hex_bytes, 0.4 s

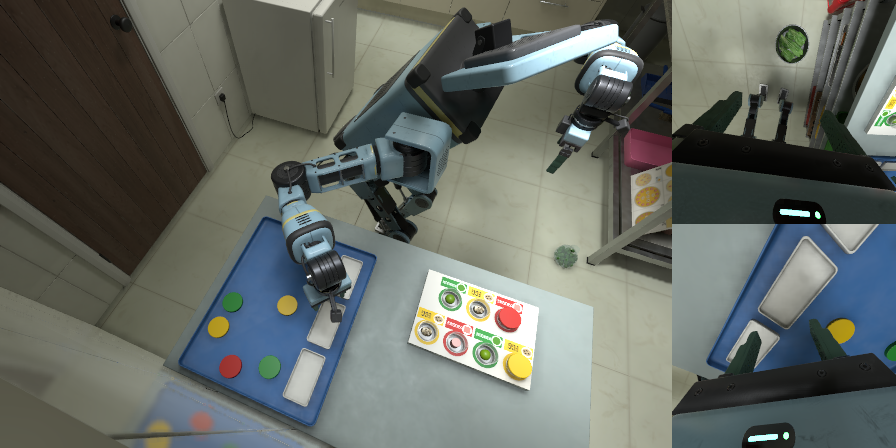R -25 918 298, 0 100 0, -88 0 -47, 68. L 621 755 664, 0 100 0, -52 0 -85, 110. Base. Camera 1009, 0 86 50, 100 0 0

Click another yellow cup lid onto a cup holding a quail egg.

5A9BC18DD800800800615800800800800800800000800800800
